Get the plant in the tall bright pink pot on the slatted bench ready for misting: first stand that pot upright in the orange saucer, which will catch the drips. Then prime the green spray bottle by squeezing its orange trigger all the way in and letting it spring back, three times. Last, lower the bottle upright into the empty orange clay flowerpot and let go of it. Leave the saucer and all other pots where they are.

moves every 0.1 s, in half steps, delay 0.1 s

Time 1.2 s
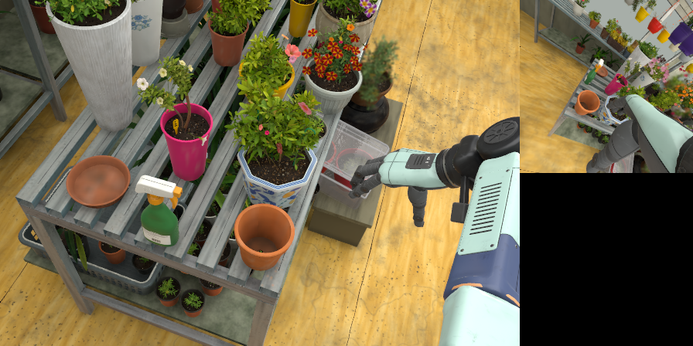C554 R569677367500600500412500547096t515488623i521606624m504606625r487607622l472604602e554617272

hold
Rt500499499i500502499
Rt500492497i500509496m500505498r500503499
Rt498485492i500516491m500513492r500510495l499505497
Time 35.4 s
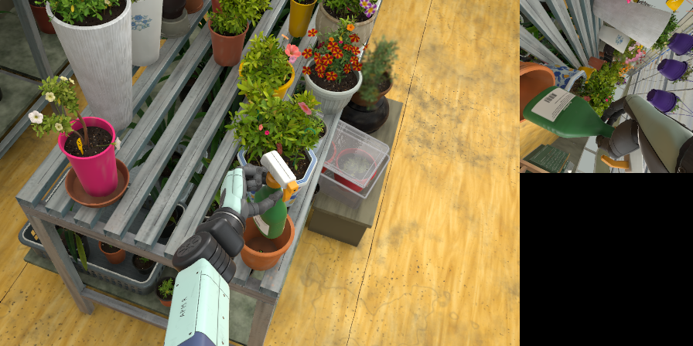C554 R521696385582529549449499586022t516528624i523566625m506564625r490543556l478541551e494627256

R502586496
R500592497
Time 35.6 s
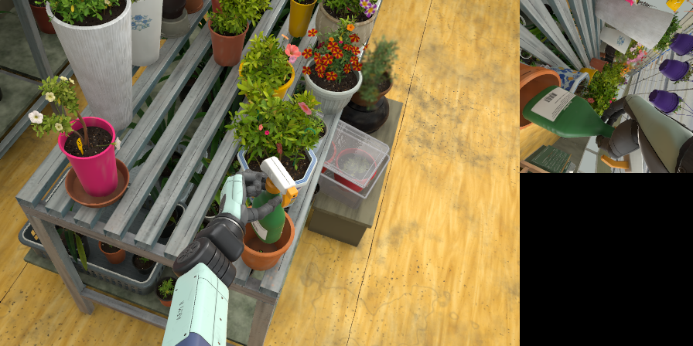C554 R521701384582530549449499586022t516528624i523566625m506564625r490543556l478541551e490629258

R500594497
R500590500
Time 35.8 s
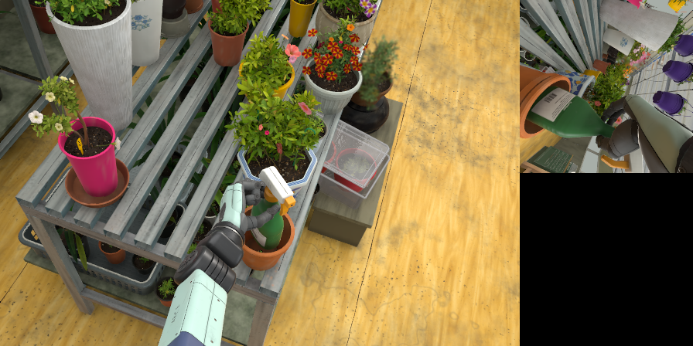C554 R521709384582530549449499586022t516528624i523566625m506564625r490543556l478541551e486633262

R500576500e459540538
R500560500e468534530
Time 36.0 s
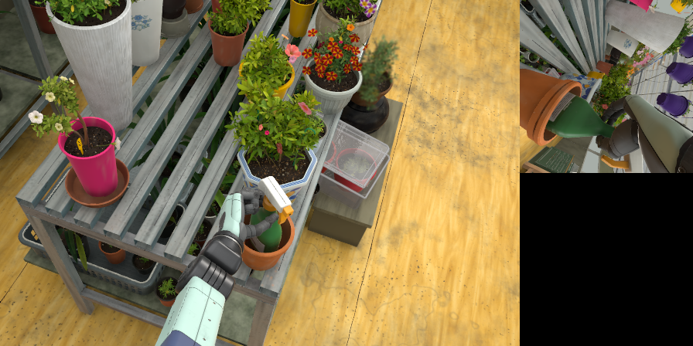C554 R521716384582530549449499586022t516528624i523566625m506564625r490543556l478541551e483636265

R499542498t500530488
R502528499
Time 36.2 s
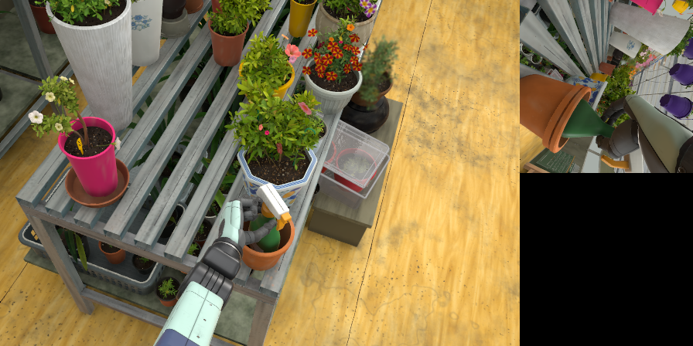C554 R521720384582530549449499586022t516528624i523566625m506564625r490543556l478541551e481637266

R500516500
hold
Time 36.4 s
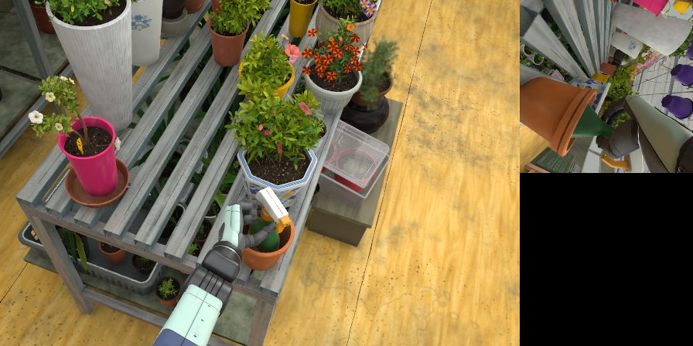C554 R521723384582530549449499586022t516528624i523566625m506564625r490543556l478541551e480639268

hold
hold
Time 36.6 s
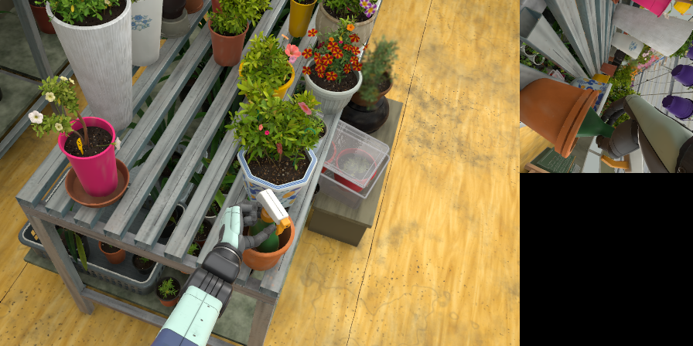C554 R521724384582530549449499586023t515528624i523566625m506565625r490543556l478541551e480640268

R500500500t499523492i499488496m500489495
Rt500508498i500496499m500496499
Rt500499500i500501500m500501500
Rt500497500i500503500m500503500
Rt500496500i500505500m500505500
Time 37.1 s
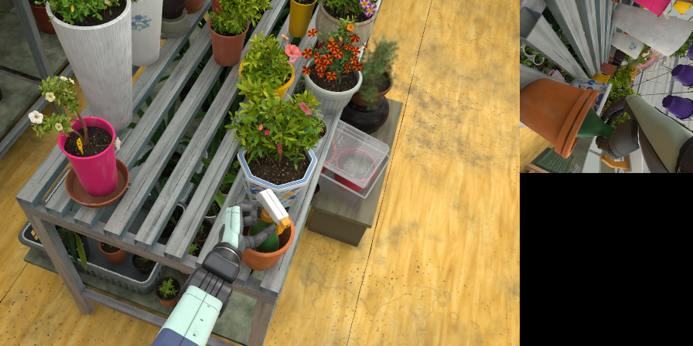C554 R521724384582530549449499586025t516526624i524567625m506565625r490543556l478541551e480640268

Rt500492500i500509500m500509500r500499504l500500503
Rt499493500i500506500l500499503
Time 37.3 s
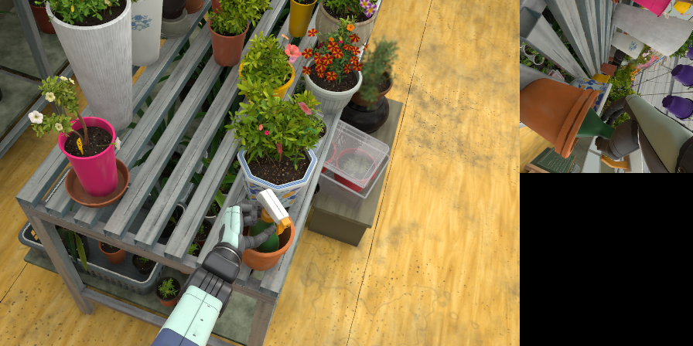C554 R521724384582530549449499586029t516524624i523569625m506567625r490543556l478541551e480640268

Rt499496500i500502500m500504500r500498507l501498506
Rr500499504l500499503
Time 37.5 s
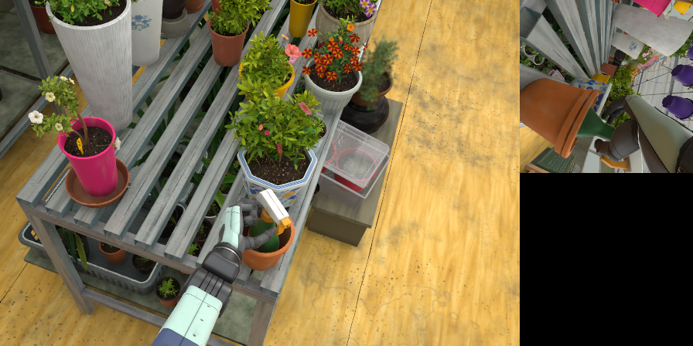C554 R521724384582530549449499586040t515520624i523575626m506573625r490542558l478541553e480640268

Rt500501500l500500503
R499500498t500498500i500503500m500503500r500500502l500500502
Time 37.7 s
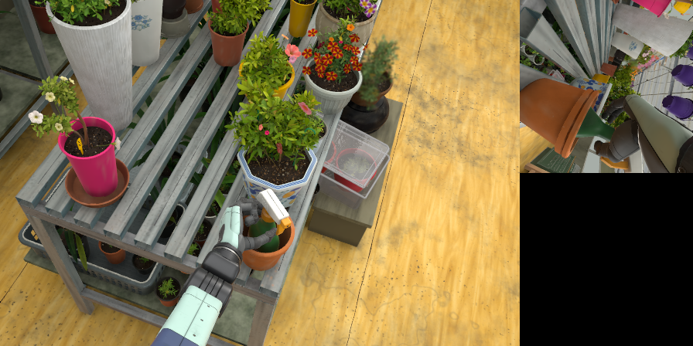C554 R521724384582530549449499586041t515518624i523574626m506574625r490541562l478540556e480640268

R492500494
R482500489r500500502
